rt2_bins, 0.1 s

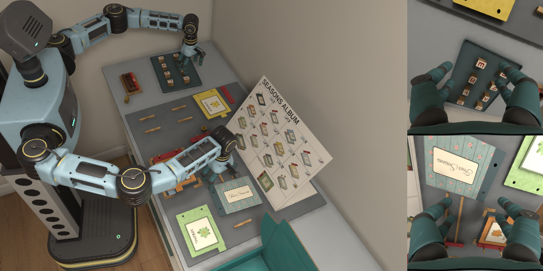R 598 -206 103, 0 0 -100, -87 -50 0, 78, tips 19 -47 131, 19 47 131, -19 47 131, -19 -47 131. L 571 399 104, 0 0 -100, -83 -56 0, 78, tips 19 47 131, 19 -47 131, -19 -47 132, -19 46 132. Base. Camera 416 -797 1132, 12 60 -79, 99 -15 4

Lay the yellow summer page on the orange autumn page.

0 128 128 128 128 128 128 77 128 128 128 128 128 128 128 128 128 128 128 128 128 128 128 128 128 128 76 128 128 128 128 128 128 128 128 128 128 128 128 128 128 127
